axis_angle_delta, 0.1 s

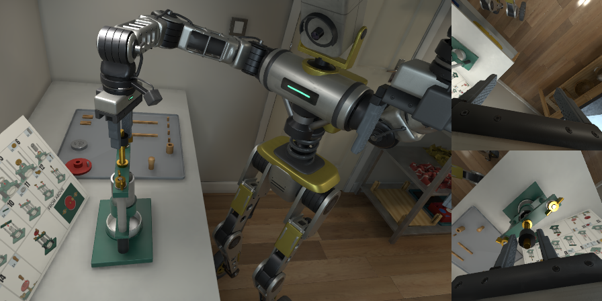R 541 -154 326, 0 0 -100, 84 55 -1, 38. L 415 342 535, 0 0 -100, 0 100 0, 110. Base. Camera 813 385 739, -62 -53 -57, -72 67 17

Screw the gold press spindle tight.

right position: 0.0 0.0 0.0; rotation: 0.00 0.00 1.00 27.8
left position: 0.0 0.0 0.0
base: 0.0 0.0 0.0
